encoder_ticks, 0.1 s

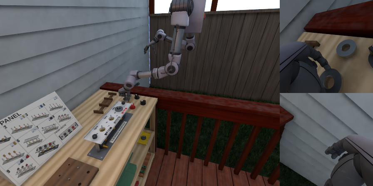R joints -13 21 129 14 -78 13, 399 -330 286, 0 0 -100, 100 0 0, 96, tips 15 -12 123, 26 105 124, 5 106 125, -16 106 122, -40 102 103. L joints -2 4 81 29 -48 -42, 432 248 41, 0 0 -100, -87 50 0, 33, tips 14 -12 124, 23 -76 126, 5 -44 71, -11 -40 63, -27 -38 57. Torso joints 692. Base. Camera -87 1185 686, 33 -80 -49, -93 -36 -4
1898,2287,3519,2205,1163,2199,96,15,-12,123,26,105,124,5,106,125,-16,106,122,-40,102,103,2024,2099,2968,2374,1497,1572,33,14,-12,124,23,-76,126,5,-44,71,-11,-40,63,-27,-38,57,692,0,0,2048

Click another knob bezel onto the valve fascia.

1898,2286,3519,2204,1163,2199,96,15,-12,123,26,105,124,5,106,125,-16,106,122,-40,102,103,1993,2110,3105,2346,1403,1636,18,16,-25,123,22,-64,124,5,-43,69,-11,-40,61,-27,-38,56,692,0,0,2048
